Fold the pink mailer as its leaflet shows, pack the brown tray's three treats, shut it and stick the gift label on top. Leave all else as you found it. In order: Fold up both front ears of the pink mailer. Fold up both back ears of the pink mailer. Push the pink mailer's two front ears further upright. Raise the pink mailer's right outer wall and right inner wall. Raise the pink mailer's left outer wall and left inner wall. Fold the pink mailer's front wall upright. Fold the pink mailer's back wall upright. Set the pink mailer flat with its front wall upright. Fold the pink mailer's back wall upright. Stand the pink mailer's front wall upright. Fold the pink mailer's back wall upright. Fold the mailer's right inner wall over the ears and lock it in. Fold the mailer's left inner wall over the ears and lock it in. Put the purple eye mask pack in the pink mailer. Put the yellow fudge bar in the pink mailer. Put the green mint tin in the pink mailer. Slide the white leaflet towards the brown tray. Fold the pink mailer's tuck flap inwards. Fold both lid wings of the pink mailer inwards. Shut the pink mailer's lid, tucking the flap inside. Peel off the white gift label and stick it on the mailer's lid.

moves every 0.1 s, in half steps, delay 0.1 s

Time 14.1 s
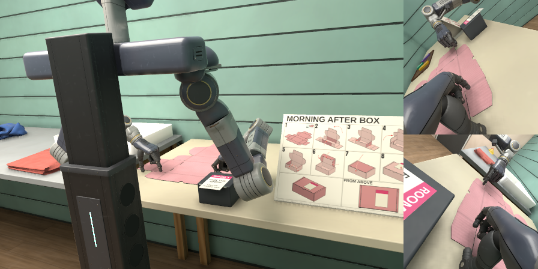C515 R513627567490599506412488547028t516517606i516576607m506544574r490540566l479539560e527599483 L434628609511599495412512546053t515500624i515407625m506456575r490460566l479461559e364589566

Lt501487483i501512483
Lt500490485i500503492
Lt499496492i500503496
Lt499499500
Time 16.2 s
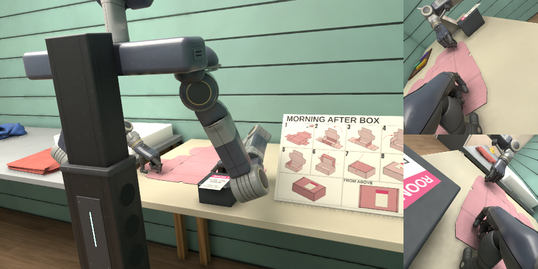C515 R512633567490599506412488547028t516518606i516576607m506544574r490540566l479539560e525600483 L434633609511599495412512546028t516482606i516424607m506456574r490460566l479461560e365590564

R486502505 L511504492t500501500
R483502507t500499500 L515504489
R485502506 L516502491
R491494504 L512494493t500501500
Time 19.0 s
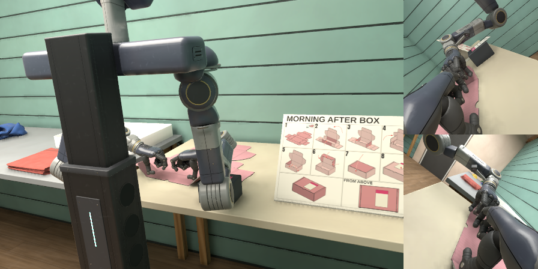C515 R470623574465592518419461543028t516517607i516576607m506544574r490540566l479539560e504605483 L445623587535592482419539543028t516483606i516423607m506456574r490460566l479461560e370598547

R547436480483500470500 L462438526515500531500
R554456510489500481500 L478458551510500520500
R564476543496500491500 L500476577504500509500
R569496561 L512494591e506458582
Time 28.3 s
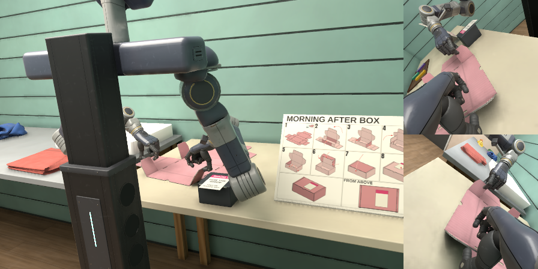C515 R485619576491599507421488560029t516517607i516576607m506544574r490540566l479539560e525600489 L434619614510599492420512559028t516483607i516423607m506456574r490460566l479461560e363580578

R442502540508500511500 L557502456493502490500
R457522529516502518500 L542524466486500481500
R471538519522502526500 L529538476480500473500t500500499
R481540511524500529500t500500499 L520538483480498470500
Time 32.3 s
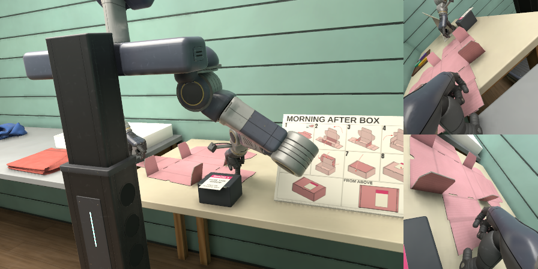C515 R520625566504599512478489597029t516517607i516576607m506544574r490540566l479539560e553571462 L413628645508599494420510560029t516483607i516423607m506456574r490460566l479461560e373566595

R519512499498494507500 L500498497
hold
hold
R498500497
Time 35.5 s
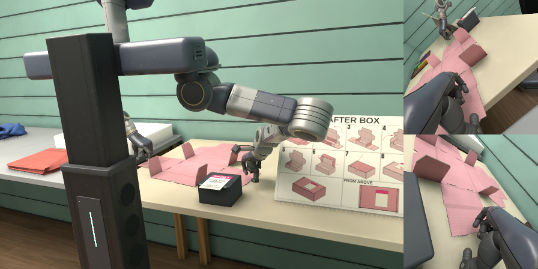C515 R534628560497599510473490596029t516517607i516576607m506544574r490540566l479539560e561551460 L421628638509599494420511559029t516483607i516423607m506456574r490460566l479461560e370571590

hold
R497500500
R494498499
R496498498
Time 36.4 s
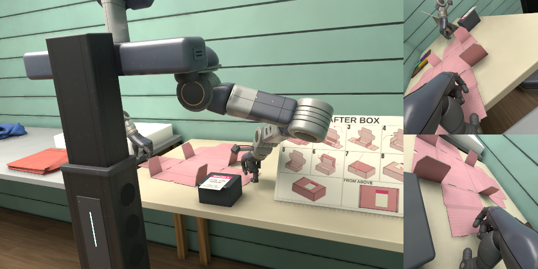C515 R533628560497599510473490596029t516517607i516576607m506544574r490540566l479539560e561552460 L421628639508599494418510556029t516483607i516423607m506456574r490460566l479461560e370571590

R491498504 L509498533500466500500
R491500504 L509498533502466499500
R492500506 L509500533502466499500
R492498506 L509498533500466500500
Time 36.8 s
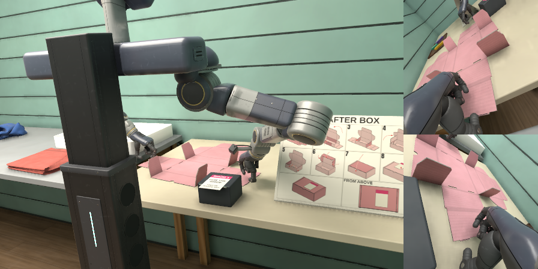C515 R531628561497599510473490596029t516517607i516576607m506544574r490540566l479539560e561554461 L424628646510599496406511532029t516483607i516423607m506456574r490460566l479461560e370572589

R491500504 L510500530500468500500e498500497
R491512502 L509512516501480502500
R494524502 L506524501
R494528502 L507530492
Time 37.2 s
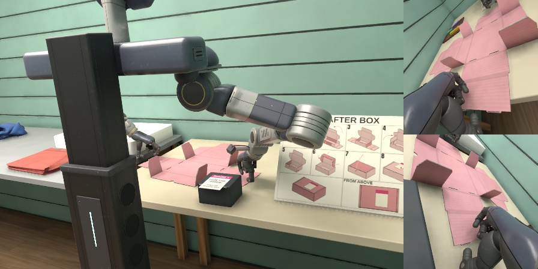C515 R530630563497599510473490596029t516517607i516576607m506544574r490540566l479539560e560558462 L426630653510600498401510511029t516483607i516423607m506456574r490460566l479461560e370573589

R494526502 L507526492502500499500
R491516504 L508516491
R489504508 L509504488
R483504510t501500500 L512500489
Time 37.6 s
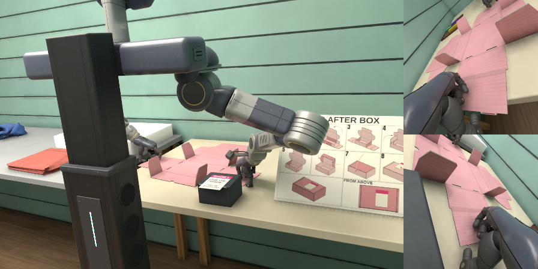C515 R529634563497599510473490596029t515517607i516576607m506544574r490540566l479539560e559560463 L428634652510599499401510511028t516483607i517424607m506456574r490460566l479461560e371575588

R484504509 L513500491i499499501
R486496508 L511494492t500499500
R488488507t504502499 L510486493
R488480507t505503499 L510480493t502498499
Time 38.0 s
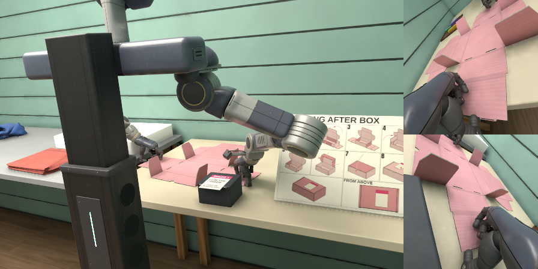C515 R527633565498600509473491596031t513515607i516576607m506544574r490540566l479539560e559563464 L429634650510600499401510511030t514485607i516423608m506456574r490460566l479461560e371576587

R488474507 L510474490t504497499
R485470506t506504498 L511472487t505497498
R483470507t506505497 L512474486t506496498
R482472509t507505497 L517476485t507496498
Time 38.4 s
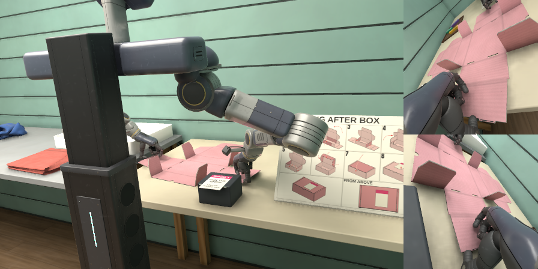C515 R526629565498600509473491596031t513514608i516576607m506544574r490540566l479539560e559562464 L430629650510600499401510511031t512485608i516423608m506456574r490460566l479461560e370575587

R478472511t507505497 L518478484t507496498e493494500
R476474515t508505497 L521480482t508496498
R473476517 L523482481t508496498
R471478519502502503500t508505497 L525484479
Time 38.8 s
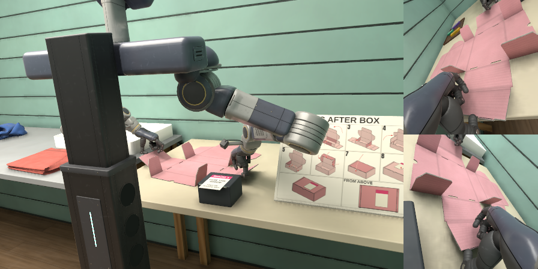C515 R525624566498600509472491596030t514516607i516576607m506544574r490540566l479539560e560561465 L431623649510600500401509511029t513483607i516423608m506456574r490460566l479461560e368574587

R469482518 L525488479t508497498
R469488518 L525494479t507499499
R481492514t501499500 L516492488
R497494500t496496501 L499492496t499502501
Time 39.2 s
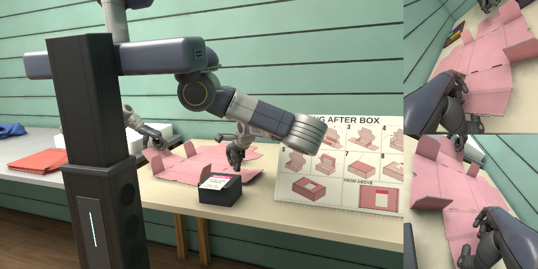C515 R519619571497600509473490596024t522521605i516576607m506544574r490540566l479539560e560564470 L436620645510600499401510512025t521480605i516423608m506456574r490460566l479461560e367574586

R509504488t495496502e503488490 L487502502t495503501
R515510484t496497501 L483508507t495503501
R519512486 L484514512
R523522483 L477524517
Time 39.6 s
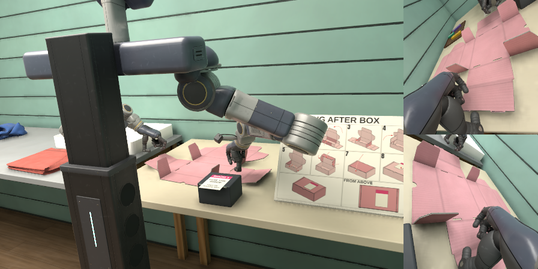C515 R521620569497599510473490596028t517517606i516576607m506544574r490540566l479539560e560562468 L434620646510599499401510511028t518482606i516423608m506456574r490460566l479461560e367574586

R529530479 L470530520
R534526472 L465524523
R536516471 L463512524
R523506481 L476504515
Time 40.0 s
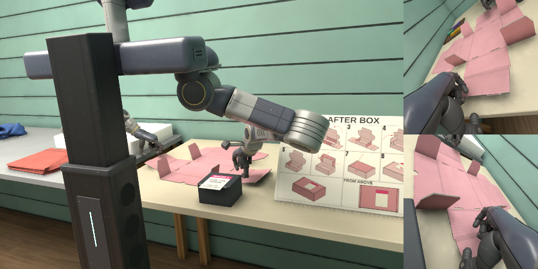C515 R528626564497599510473490596028t516517607i516576607m506544574r490540566l479539560e560557462 L428626651510599499401510511028t517483607i516423608m506456574r490460566l479461560e369573588

hold
hold
hold
R498504501 L531474482499508498500e500492507
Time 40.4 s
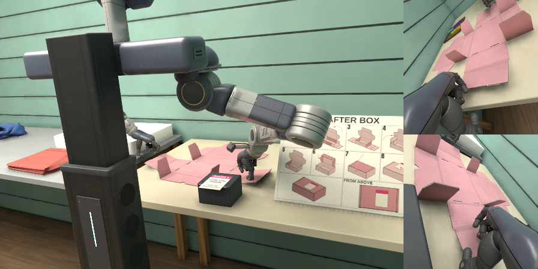C515 R530626563497599510473490596028t516517607i516576607m506544574r490540566l479539560e560556461 L426626653510599499401510511028t517483607i516423608m506456574r490460566l479461560e369573588

R498508504 L564448465498518494500
R498504504 L580442456497522492500
R498500501 L581450455497522492500
L584464453497524492500e531494519
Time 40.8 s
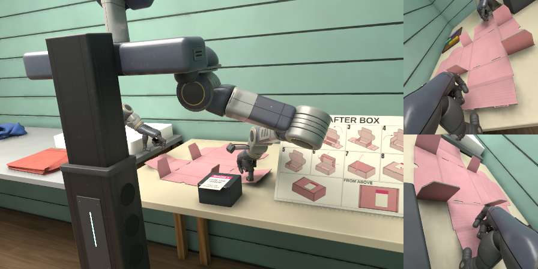C515 R530627563497599510473490596028t516517607i516576607m506544574r490540566l479539560e560557462 L437618647513599496403514521028t517483607i516423608m506456574r490460566l479461560e371572590

L589476452497524492500e540494520
L590494451497524492500e549502519
L588512450496524491500e555508514
L584530453496524491500e563510511
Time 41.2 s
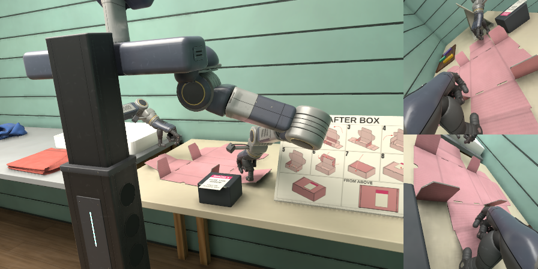C515 R530627563497599510473490596028t516517607i516576607m506544574r490540566l479539560e560557462 L457613637517598491410519538028t517483607i516423608m506456574r490460566l479461560e379571594

L584540456498524491500e568508507
L580550456498522491500e572510507
L570552461498520494500
L541532475499512496500
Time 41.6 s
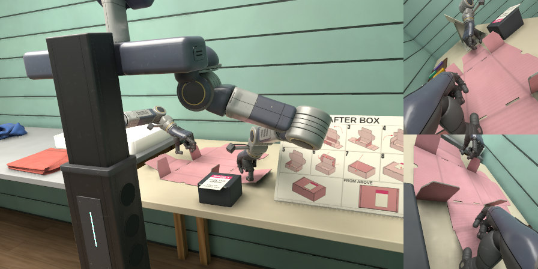C515 R530628563497599510473490596028t516517607i516576607m506544574r490540566l479539560e560557462 L477623626521596484420526555028t517483607i516423608m506456574r490460566l479461560e397574596

L513508491
hold
hold
hold
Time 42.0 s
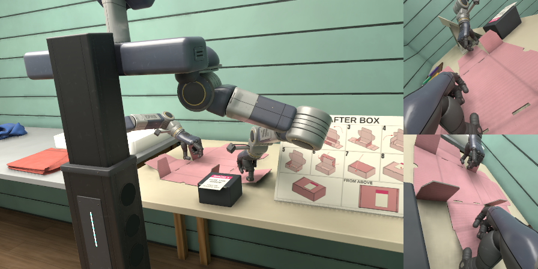C515 R530627563497599510473490596028t516517607i516576607m506544574r490540566l479539560e560557462 L481626624522596484423528557028t517483607i516423608m506456574r490460566l479461560e399574596

R516500491500494500500 L531508482500494500500
R529500486500490500500 L558518467500492500500
R525498489 L549530472500494500500
L521536487
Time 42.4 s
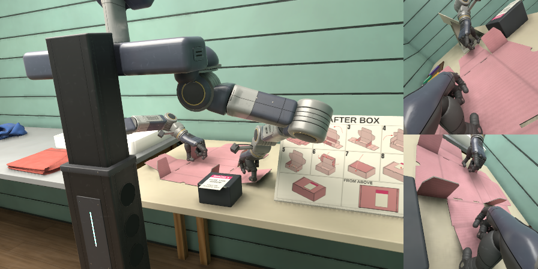C515 R533627562497599510470490595028t516517607i516576607m506544574r490540566l479539560e562551462 L487628620523596484421528555028t517483607i516423608m506456574r490460566l479461560e402576595

L502526496
hold
L486512498t499501501
L477512499t499502501
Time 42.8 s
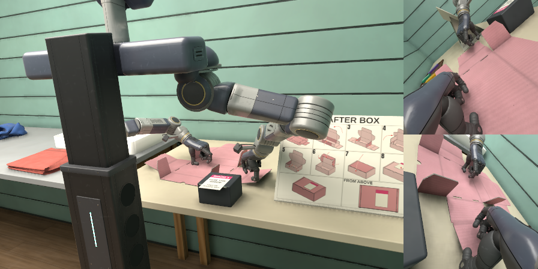C515 R534627561497599510469489595028t516517607i516576607m506544574r490540566l479539560e562550462 L490631619523596485420527554027t516482606i516423608m506456574r490460566l479461560e404577594

L470512500e479504498
L464512502t501506501
L462512503t502507501
L466512500t503507501
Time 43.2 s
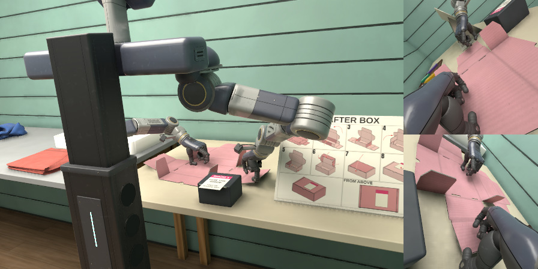C515 R534627561496599510469489595028t516517607i516576607m506544574r490540566l479539560e562551462 L486632619522596486420526554025t514479606i516423608m506456574r490460566l479461560e400577594

R498500501 L476512501t504508501
hold
Lt505509501
Lt505509500
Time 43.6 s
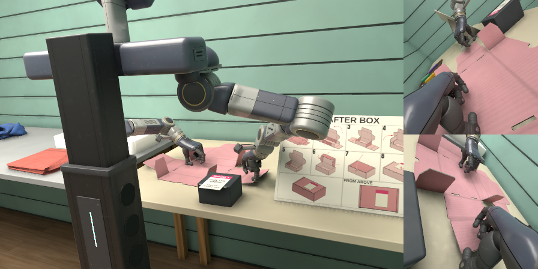C515 R534628562496599510469489595028t516517607i516576607m506544574r490540566l479539560e562551462 L483631620523596486420527554026t515481607i516423608m506456574r490460566l479461560e397578593

R497498500 L490512497t505509500
Lt505509500
Lt505509500
R497496500
Lt505510499
hold
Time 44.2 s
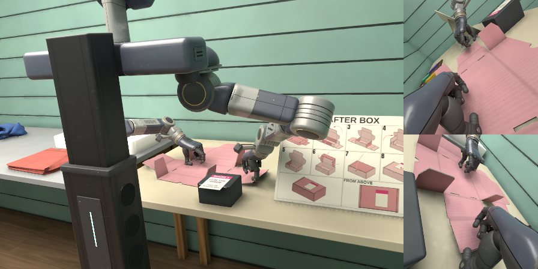C515 R534627561496599510469489595028t516517607i516576607m506544574r490540566l479539560e562550462 L483631620523596486420527554028t516483607i516423608m506456574r490460566l479461560e397578593

hold
R512500499508506494500
R525504497515514489500
R516520498514512492500 Lt504509498
R500536503508506497500
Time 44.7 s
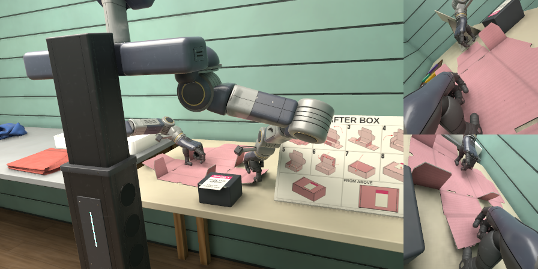C515 R538628561501599515474486595028t516517607i516576607m506544574r490540566l479539560e560553458 L483631620523596486420527554029t516483607i516423608m506456574r490460566l479461560e397578593

R482528513
R471502521 Lt503507498
R468458521500500497500
R471422519
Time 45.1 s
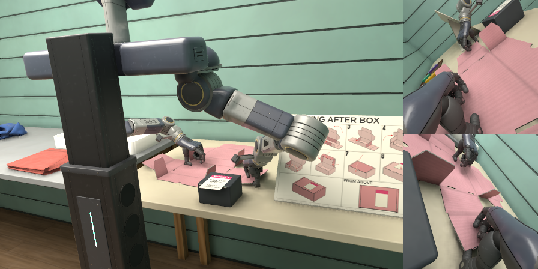C515 R535632564502598518476483595028t516517607i516576607m506544574r490540566l479539560e556562458 L483631620523596486420527554030t517484607i516423608m506456574r490460566l479461560e397578593

R468410521
R457414526
R446422535e517508550
R438432541 Lt502506497
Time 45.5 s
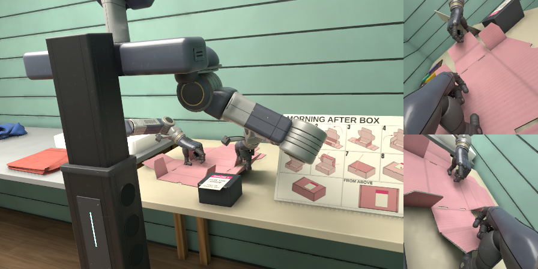C515 R528615568504598519476483595029t516517607i516576607m506544574r490540566l479539560e556564460 L483631620523596486420527554030t516484607i516423608m506456574r490460566l479461560e397578593

R430444547
R425456550
R420470554497500500500
R417484556e494518621
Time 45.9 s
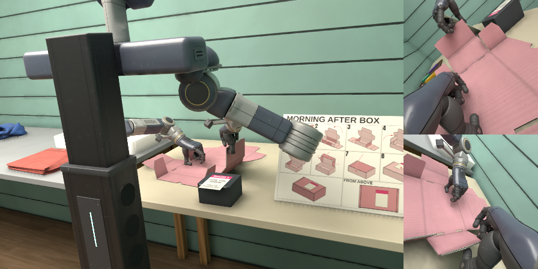C515 R514602578504598519476483595029t515516607i516576607m506544574r490540566l479539560e559569478 L483631620523596486420527554029t516484607i516423608m506456574r490460566l479461560e397578593

R417502559494502499500e485512625
R419518559489502498500t504503499m500498499
R421532555489502498500t503502499
R427538549492502499500 Lt502506498
